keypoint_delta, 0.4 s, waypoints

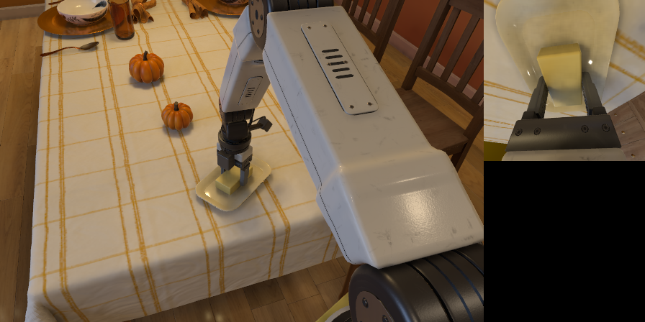R -4 630 612, 0 100 0, 80 0 -60, 44. Camera 658, 2 69 72, 100 -2 0

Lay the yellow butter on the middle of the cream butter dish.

R500503500504500498496500502
